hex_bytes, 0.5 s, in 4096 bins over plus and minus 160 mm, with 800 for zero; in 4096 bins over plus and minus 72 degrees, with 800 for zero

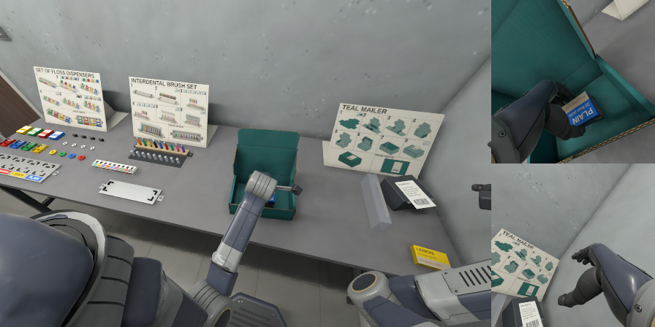R 527 304 265, 32 71 63, 32 -71 63, 85, tips 15 -3 124, 21 96 127, 4 97 125, -12 98 121, -28 98 106. L 67 606 390, 0 100 0, -11 0 -99, 52, tips 15 -10 124, 21 -78 125, 4 -78 125, -13 -78 122, -28 -90 109. Base. Camera 662, 0 74 67, 100 0 0

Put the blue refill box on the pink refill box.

80080080080080080086180290C8028047127FC8016F18018006E680081070C82A8018067F68008008005DE7F991181480475581080378480A7FE79F8047FF7C77EC800800800
